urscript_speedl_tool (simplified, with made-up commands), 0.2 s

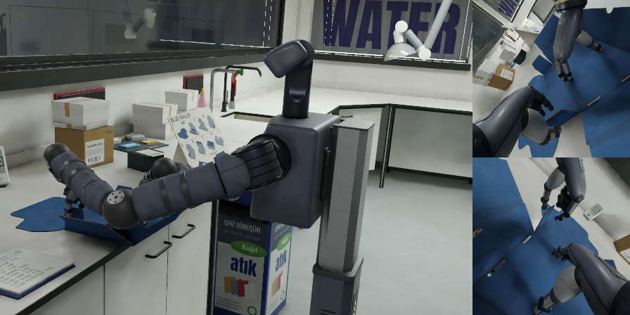R -301 608 1548, -4 100 1, -96 -4 28, 96, tips 15 -13 123, 21 105 124, 4 106 125, -12 107 121, -28 104 102. L -451 554 1508, -20 98 8, -34 0 -94, 20, tips 15 -22 124, 15 -71 126, 6 -44 75, -10 -40 66, -21 -39 60. Base. Camera 622, 1 23 97, 100 -6 0

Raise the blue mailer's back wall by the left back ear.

right: speedl(in_tool([0.000, 0.000, 0.000, 0.00, 0.00, 0.00]), a=5)
right: rq_move(0)
right: set_thumb([0.000, 0.000, 0.000])
right: set_index([0.000, 0.000, 0.000])
right: set_middle([0.000, 0.000, 0.000])
right: set_ring([0.000, 0.000, 0.000])
right: set_little([0.000, 0.000, 0.000])
left: speedl(in_tool([-0.005, 0.002, 0.003, 0.00, 0.00, 0.00]), a=5)
left: rq_move(201)
left: set_thumb([0.000, 0.000, 0.000])
left: set_index([0.000, 0.000, 0.000])
left: set_middle([0.000, 0.000, 0.000])
left: set_ring([0.000, 0.000, 0.000])
left: set_little([0.000, 0.000, 0.000])
set_base([0.000, 0.000, 0.00])
